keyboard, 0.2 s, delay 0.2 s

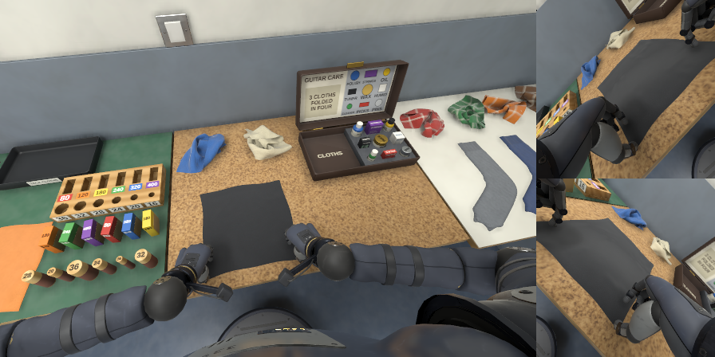R 75 671 222, 0 100 0, -43 0 90, 22, tips 15 21 124, 16 72 125, 6 43 74, -10 40 66, -21 39 60. L -165 671 172, 0 100 0, -5 0 -100, 21, tips 15 -21 125, 15 -72 126, 7 -43 74, -10 -40 66, -22 -39 60. Base. Head -8 55. Camera 691, 0 82 58, 100 0 0

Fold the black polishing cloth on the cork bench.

R> f3 L> f3 x1
